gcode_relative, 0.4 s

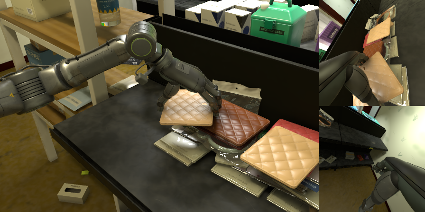R 568 -450 340, 0 0 -100, 100 0 0, 114, tips 18 -13 147, 25 124 148, 5 125 149, -15 125 145, -33 123 122. L 649 694 124, -1 20 -98, -99 12 4, 114, tips 17 21 142, 25 -135 141, 5 -133 144, -14 -135 139, -34 -126 120. Camera 631 -45 629, -7 83 -55, 100 4 -7

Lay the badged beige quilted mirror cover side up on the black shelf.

T1 G91 G1 X-0.1 Y0.0 Z0.0
T2 G91 G1 X-40.7 Y15.8 Z-10.5 A-0.5 B-0.5 C16.5 S114.2
